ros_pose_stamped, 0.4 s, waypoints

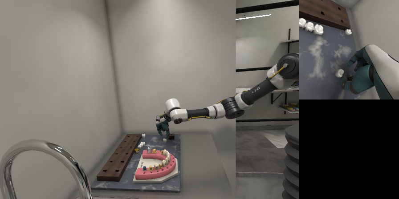R 385 -659 58, -16 -6 -99, 34 -94 0, 23, tips 15 20 124, 15 73 126, 7 44 74, -10 40 66, -21 40 59. Base. Camera 781 280 486, -32 -93 -19, -94 34 -9
pose: {position: {x: 0.3850, y: -0.6592, z: 0.0581}, orientation: {x: 0.981, y: 0.173, z: -0.084, w: 0.016}}
gripper: {position: 0.0233}
thumb: {thumb_x: 0.0148, thumb_y: 0.0203, thumb_z: 0.1244}
index: {index_x: 0.0151, index_y: 0.0733, index_z: 0.1257}
middle: {middle_x: 0.0066, middle_y: 0.0439, middle_z: 0.0742}
ring: {ring_x: -0.0099, ring_y: 0.0399, ring_z: 0.0657}
little: {little_x: -0.0211, little_y: 0.0396, little_z: 0.0591}
base: {forward: 0.0000, left: 0.0000, turn_left: 0.000}

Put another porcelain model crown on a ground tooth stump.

pose: {position: {x: 0.3850, y: -0.6592, z: 0.0541}, orientation: {x: 0.981, y: 0.175, z: -0.084, w: 0.017}}
gripper: {position: 0.0183}
thumb: {thumb_x: 0.0148, thumb_y: 0.0253, thumb_z: 0.1234}
index: {index_x: 0.0152, index_y: 0.0673, index_z: 0.1247}
middle: {middle_x: 0.0066, middle_y: 0.0439, middle_z: 0.0732}
ring: {ring_x: -0.0100, ring_y: 0.0400, ring_z: 0.0654}
little: {little_x: -0.0216, little_y: 0.0397, little_z: 0.0587}
base: {forward: 0.0000, left: -0.0002, turn_left: 0.000}
